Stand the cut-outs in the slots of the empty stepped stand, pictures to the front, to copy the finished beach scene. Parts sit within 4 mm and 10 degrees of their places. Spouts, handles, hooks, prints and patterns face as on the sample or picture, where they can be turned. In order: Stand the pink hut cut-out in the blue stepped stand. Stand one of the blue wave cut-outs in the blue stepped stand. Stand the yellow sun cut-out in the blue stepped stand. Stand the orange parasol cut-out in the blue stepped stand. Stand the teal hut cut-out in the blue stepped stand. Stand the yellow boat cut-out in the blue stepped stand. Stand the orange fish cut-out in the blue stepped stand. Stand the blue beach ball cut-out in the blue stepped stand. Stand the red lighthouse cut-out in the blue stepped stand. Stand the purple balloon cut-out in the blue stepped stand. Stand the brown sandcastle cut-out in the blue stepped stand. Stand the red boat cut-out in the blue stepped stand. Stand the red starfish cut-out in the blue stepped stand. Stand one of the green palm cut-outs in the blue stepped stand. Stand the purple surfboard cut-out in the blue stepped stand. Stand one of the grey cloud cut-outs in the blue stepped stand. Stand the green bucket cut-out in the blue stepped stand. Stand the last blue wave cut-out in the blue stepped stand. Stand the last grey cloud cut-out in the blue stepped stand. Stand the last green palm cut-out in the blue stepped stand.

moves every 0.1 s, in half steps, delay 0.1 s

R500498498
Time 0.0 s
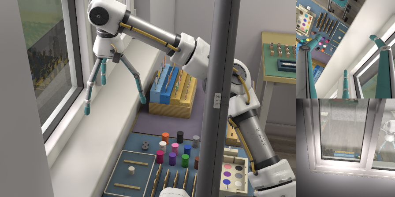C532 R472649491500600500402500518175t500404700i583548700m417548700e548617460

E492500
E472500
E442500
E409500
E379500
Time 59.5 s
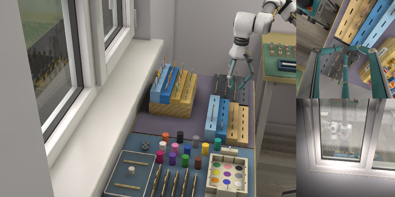C532 R592709606500600499403500522027t500480699i517510700m483510700e652637677

R503562510
R502552499
R501530497
hold
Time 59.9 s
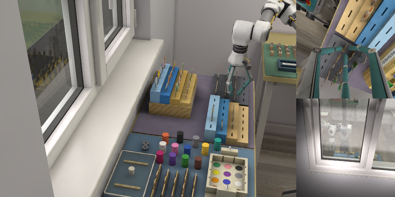C532 R593719610500600500402500521027t500480699i517510700m483510700e652643680

hold
hold
R505502496t500502500i497498500m503498500
R507506496t500504500i495497500m505497500
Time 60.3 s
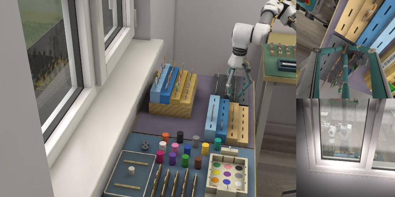C532 R593721610500600500402500521027t500480699i517510700m483510700e652644680

Rt500504500m505497500
R503502497t500504500i495497500m505497500
Rt500504500i495497500m505497500
Rt500504500i495497500m505497500
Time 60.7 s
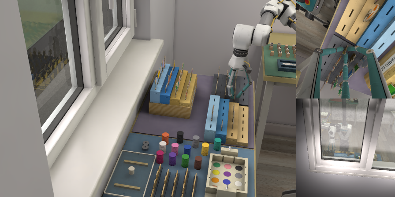C532 R594722610500600500402500521013t500486699i511506700m489506700e652644681

R501492497t500504500i495497500m505497500
R501484497t500504500i495497500m505497500
R499460496t500501500i495497500m505497500
R496438493t500504498i494496497m507496497e505474490
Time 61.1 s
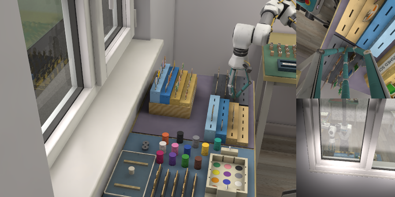C532 R594721610500600500402500521003t500490700i506503700m494503700e652644681

R480420479t500510496i488493493m513493493e494462477
R464418461t500514495i483491491m517490491e472460459
R444444445e448470445
R435478435e434484440
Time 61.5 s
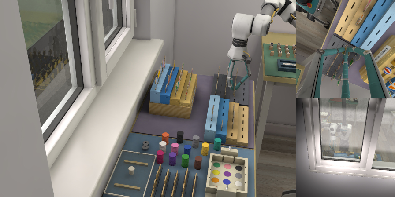C532 R590709606500600500402500521000t500491699i504502699m496502699e651638677

R444512445
R461528458
R480528479
R492518490
